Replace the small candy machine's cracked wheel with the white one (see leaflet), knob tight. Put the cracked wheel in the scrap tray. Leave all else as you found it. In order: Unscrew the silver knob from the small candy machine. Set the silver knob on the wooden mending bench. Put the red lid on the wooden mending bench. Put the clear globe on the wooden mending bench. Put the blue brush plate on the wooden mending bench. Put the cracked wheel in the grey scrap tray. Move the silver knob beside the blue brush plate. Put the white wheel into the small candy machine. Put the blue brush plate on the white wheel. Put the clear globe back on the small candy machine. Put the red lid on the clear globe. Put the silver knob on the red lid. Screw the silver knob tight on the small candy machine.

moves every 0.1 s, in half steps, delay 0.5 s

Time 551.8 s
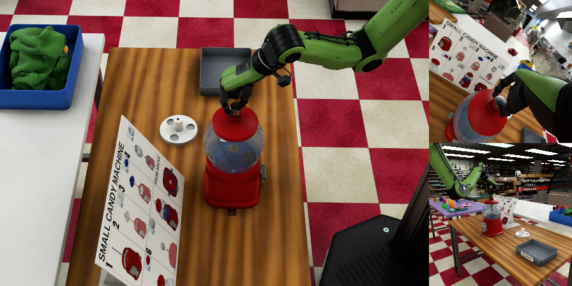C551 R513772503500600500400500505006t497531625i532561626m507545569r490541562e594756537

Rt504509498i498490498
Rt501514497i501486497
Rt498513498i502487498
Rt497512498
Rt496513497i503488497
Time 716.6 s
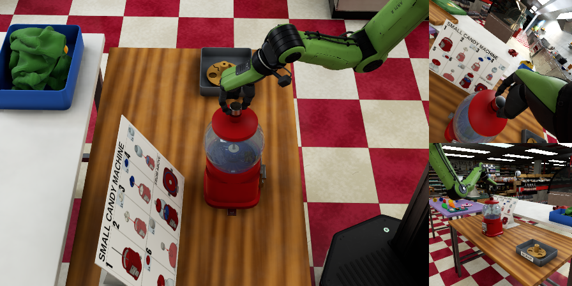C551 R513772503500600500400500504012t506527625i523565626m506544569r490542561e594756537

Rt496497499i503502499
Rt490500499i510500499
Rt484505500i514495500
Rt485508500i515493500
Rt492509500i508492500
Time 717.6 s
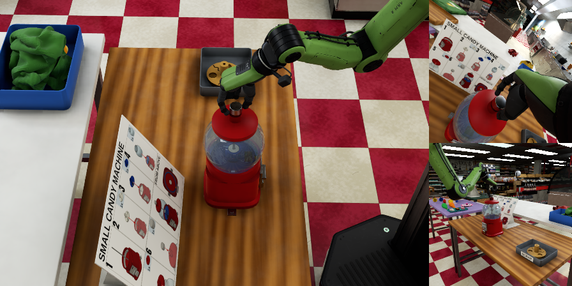C551 R513772503500600500400500505017t503524625i527568625m506544569r490542561e594756537

Rt512507499i494493497
Rt512508498i493493497
Rt513509498i493493497
Rt513510497i493492497
Rt512511497i494491497
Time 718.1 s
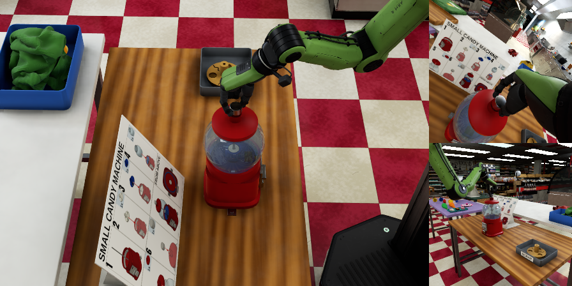C551 R513772503500600500400500505005t500532625i530560625m506544569r490542561e594756537

Rt511512497i495489497
hold
Rt503499499i497502499
Rt502496499i499504499
Rt499496499i501504499
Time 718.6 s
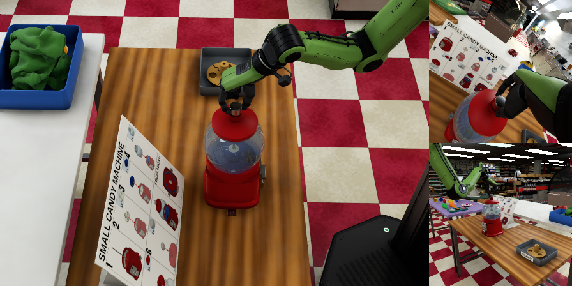C551 R513772503500600500400500504013t508527625i522566625m506544569r490542561e594756537

Rt493499500i507501500
Rt486503500i513497500
Rt483507500i515493500
Rt489509500i511492500
Rt498510500i503492500
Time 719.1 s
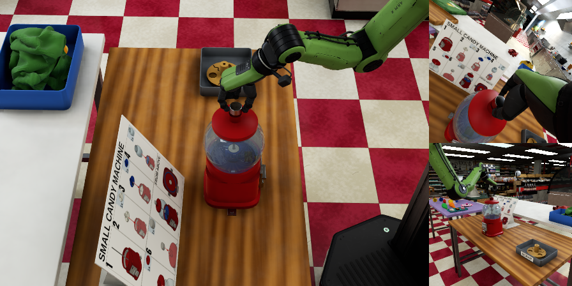C551 R513772503500600500400500504016t515525625i515568625m506544569r490542561e594756537

Rt506511500i496490499
Rt509512499i493488497
Rt510508500i494492498
Rt510507499
Rt511507499i494493497
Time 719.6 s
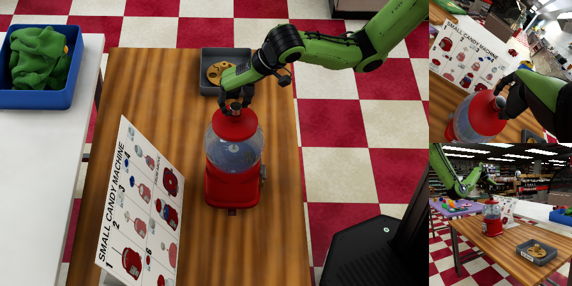C551 R513772503500600500400500505012t498528625i532565625m506544569r490542561e594756537

Rt511508498i493493496
Rt512508498i492493497
Rt513509498i493492497
Rt512511497i493491497
Rt511512497i495490497
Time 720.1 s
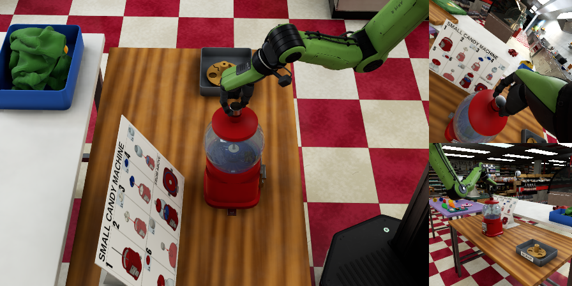C551 R513772503500600500400500505006t501531625i529561625m506544569r490542561e594756537

Rt509513497i496489497
Rt503500500i497501500
Rt502497499i499504499
Rt500496499i500504499
Rt496498500i505502500
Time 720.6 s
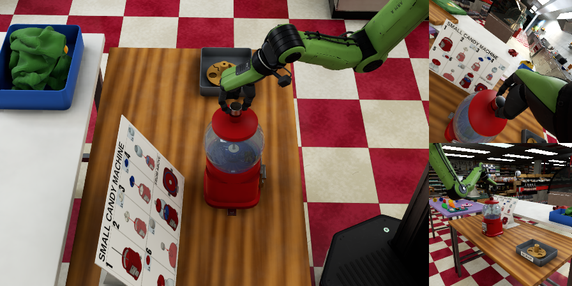C551 R513772503500600500400500504013t510526625i520566625m506544569r490542561e594756537

Rt489501500i511499500
Rt484506500i515495500
Rt485508500i513493500
Rt494509500i506492500
Rt503510500i498490499
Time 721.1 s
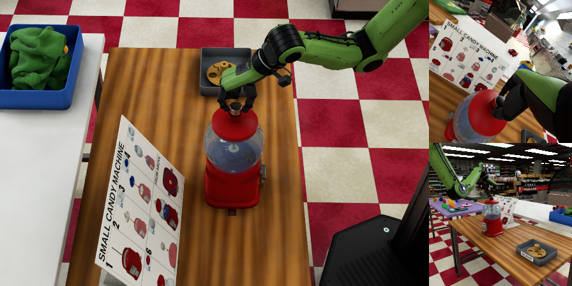C551 R513772503500600500400500504018t516524625i515570625m506544569r490542561e594756537

Rt509512499i494488497
Rt511509500i494491498
hold
Rt511507499i494493497
Rt511508499i493493497
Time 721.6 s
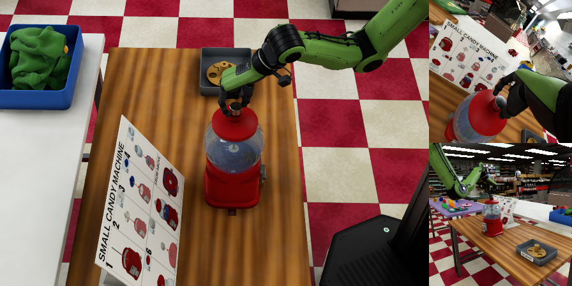C551 R513772503500600500400500505010t497529625i532564625m506544569r490542561e594756537

Rt512508498i493493497
Rt513509498i493492497
Rt512510497i493491497
Rt512511497i494490497
Rt510512497i495489497
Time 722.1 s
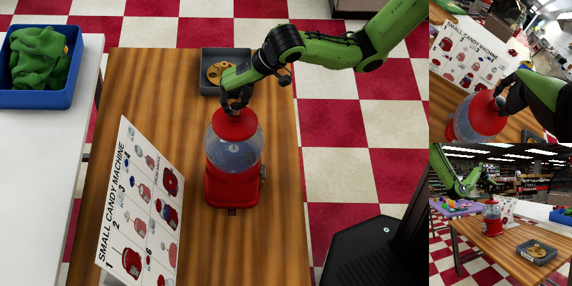C551 R513772503500600500400500504007t501531625i529561625m506544569r490542561e594756537

Rt505501499i497500499
Rt502498499i498503499
Rt501496499i499504499
Rt498497500i502503500
Rt492500500i509501500
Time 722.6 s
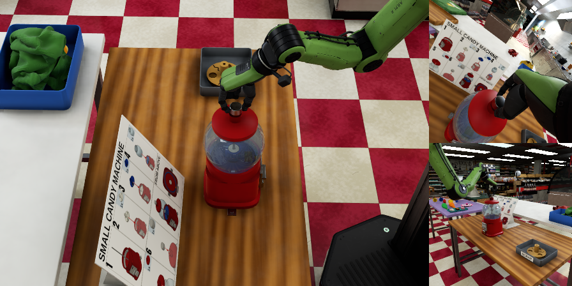C551 R513772503500600500400500504014t511526625i519566626m506544569r490542561e594756537

Rt486504500i515496500
Rt484508500i515493500
Rt490508500i509492500
Rt499510500i501491499
Rt507512499i495489498
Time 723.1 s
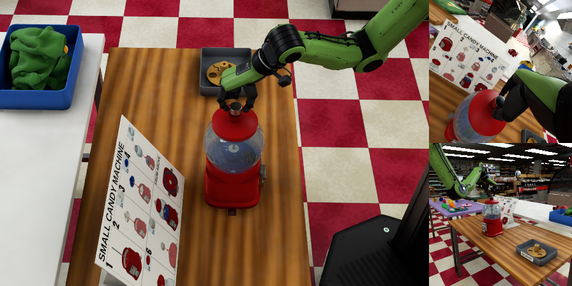C551 R513772503500600500400500505020t515522624i515571625m506544569r490542561e594756537

Rt509512499i493489497
Rt510508500i494492498
Rt510507500
Rt511507499i494493497
Rt512508498i493493497
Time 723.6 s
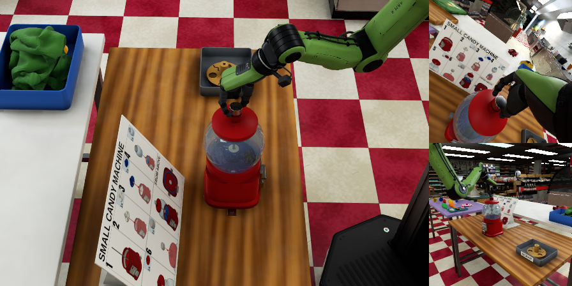C551 R513772503500600500400500505008t498531625i532562625m506544569r490542561e594756537

Rt512509498i492493497
Rt512510497i492492497
Rt512511497i493491497
Rt511512497i495490497
Ri497489497
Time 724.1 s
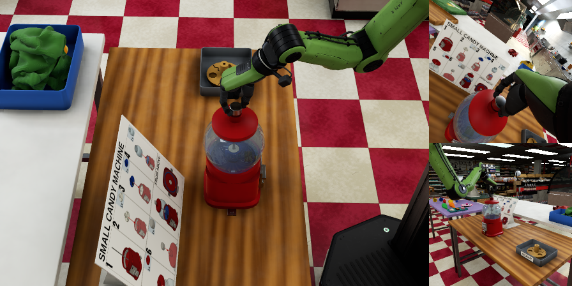C551 R513772503500600500400500504008t502530625i529562625m506544569r490542561e594756537

Rt503500499i498502500
Rt501497499i499504500
Rt499496499i501504499
Rt494498500i506502500
Rt487502500i512498500
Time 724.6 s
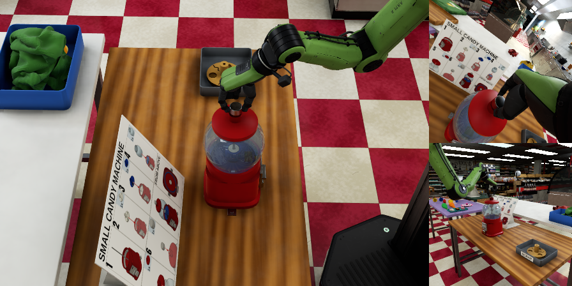C551 R513772503500600500400500504014t512526625i518566625m506544569r490542561e594756537

Rt484507500i516494500
Rt487509500i512492500
Rt495509500i504492499
Rt504511499i496490498
Rt509512499i493488497
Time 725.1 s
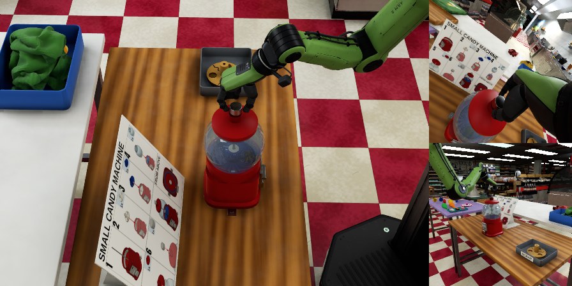C551 R513772503500600500400500505020t514522625i517571625m506544569r490542561e594756537

Rt511508500i495491498
Ri495492498
Rt511507499i494493497
Rt512508498i493493497
Rt512508498i492493497
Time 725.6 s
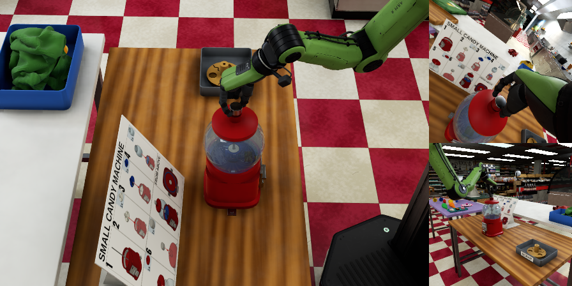C551 R513772503500600500400500505007t498531625i532562625m506544569r490542561e594756537

Rt512509498i492492497
Rt512511497i493491497
Rt511512497i494490497
Rt510513497
Rt504501499i497500499
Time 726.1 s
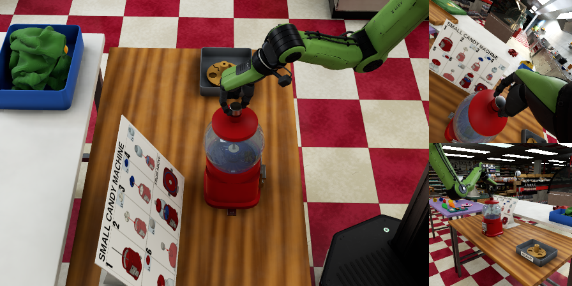C551 R513772503500600500400500504009t503529625i527563625m506544569r490542561e594756537

Rt502498499i499503499
Rt501496499i500504499
Rt497498500i504503500
Rt490500500i510500500
Rt484505500i514495500
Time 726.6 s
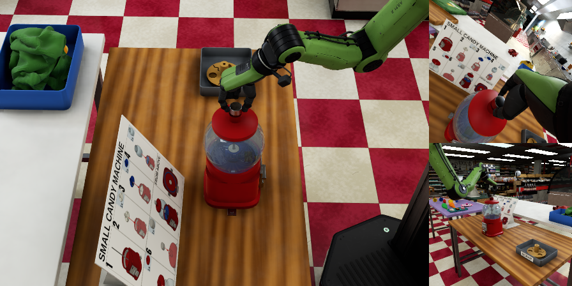C551 R513772503500600500400500504015t514526625i516567625m506544569r490542561e594756537

Rt484508500i514492500
Rt492509500i508492500
Rt502510499i500491499
Rt508512499i494489498
Rt509512499i493489497
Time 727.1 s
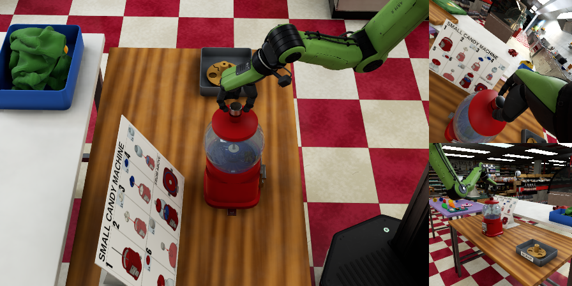C551 R513772503500600500400500505020t512522625i520571625m506544569r490542561e594756537

Rt510507500i494492498
Rt511507499
Rt512507499i494493497
Rt512508498i493493496
Rt513509498i492493497
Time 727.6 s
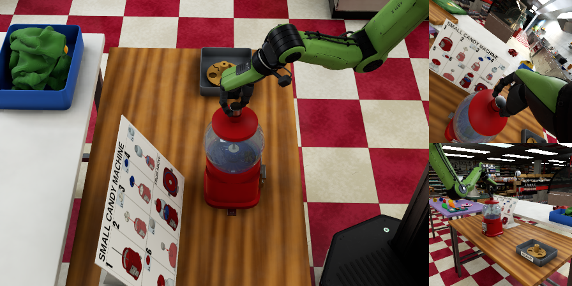C551 R513772503500600500400500505005t499532625i531560625m506544569r490542561e594756537

Rt513510497i492492497
Rt512511497i493491497
Rt511512497i495489497
Ri497489497
Rt502499500i497502500
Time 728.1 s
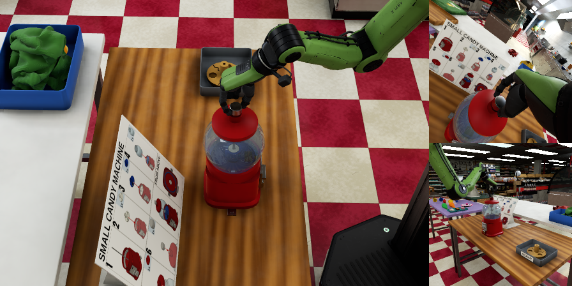C551 R513772503500600500400500504010t504529625i527563625m506544569r490542561e594756537

Rt500496500i499504500
Rt497496500i501504500
Rt492499500i508501500
Rt486503500i514497500
Rt484507500i516493500
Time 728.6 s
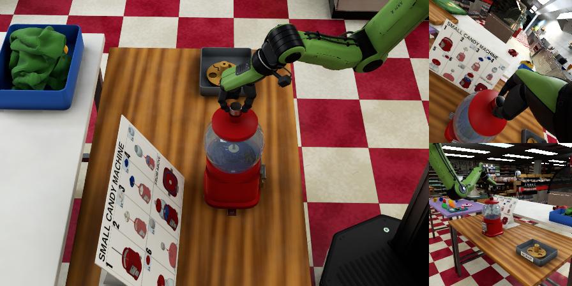C551 R513772503500600500400500504015t516526625i516567625m506544569r490542561e594756537

Rt489509499i510492499
Rt497510499i502491499
Rt505511499i495489498
Rt509512499i493489497
Rt510508500i494492498
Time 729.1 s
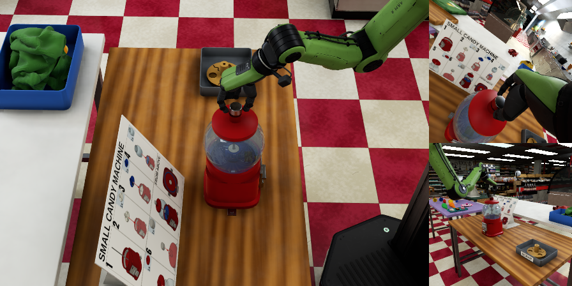C551 R513772503500600500400500505019t509523625i523570625m506544569r490542561e594756537

Rt511507500
Rt511507499i494493497
Rt512508498i494493497
Rt512508498i492492497
Rt513509497i493492496
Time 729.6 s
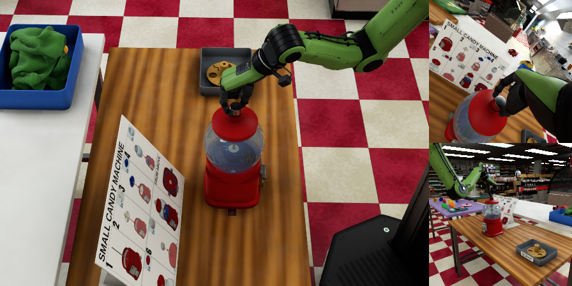C551 R513772503500600500400500505005t499532625i530560625m506544569r490542561e594756537

Rt512510497i493491497
Rt511512497i494490497
Rt509513497
Rt504500500i497501500
Rt502497500i499503500
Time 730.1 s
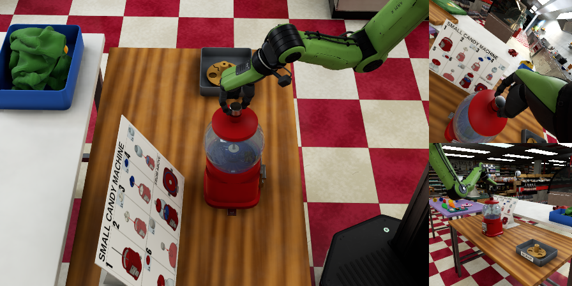C551 R513772503500600500400500504011t505528625i525564625m506544569r490542561e594756537

Rt500496500i500504500
Rt496498499i505502499
Rt488501499i511499499
Rt484506500i515495500
Rt486508500i514493500
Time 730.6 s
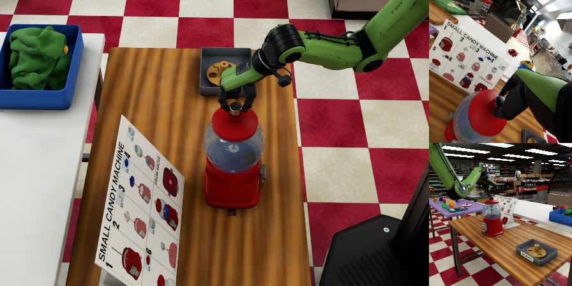C551 R513772503500600500400500504015t515526625i515568625m506544569r490542561e594756537

Rt494509500i506492500
Rt503511500i498490499
Rt508512499i493488497
Rt511508500i494491498
hold
